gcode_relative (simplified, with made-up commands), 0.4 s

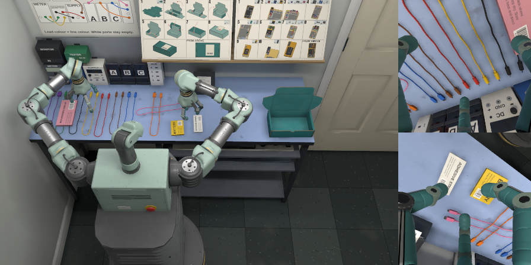R 466 -201 946, 0 -7 -100, -2 100 -7, 52, tips 0 -34 147, 29 17 147, -29 17 147. L 558 330 928, 0 0 -100, 0 100 0, 131, tips 0 73 147, 63 -37 146, -64 -37 147. Base. Camera -679 -273 2421, 57 1 -82, 1 -100 -1

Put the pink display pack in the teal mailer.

T1 G91 G1 X0.0 Y0.4 Z0.1 A0.0 B0.0 C0.0 S52.0
T2 G91 G1 X3.8 Y59.7 Z-10.9 A0.0 B0.0 C-0.2 S131.0
M100 (base) 0.0 -0.4 0.0
